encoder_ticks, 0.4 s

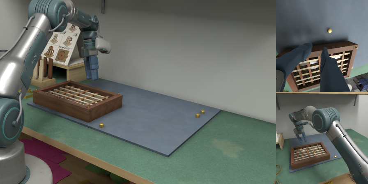R joints -21 48 57 -11 84 -136, 664 200 107, -8 -23 -97, -33 -91 24, 30. Torso joints 78. Base. Camera -371 -695 506, 80 51 -32, 55 -83 6
1803,2589,2702,1926,3004,496,30,78,0,0,2048

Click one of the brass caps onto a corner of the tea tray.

1878,2665,2622,1943,3003,528,30,78,0,0,2048
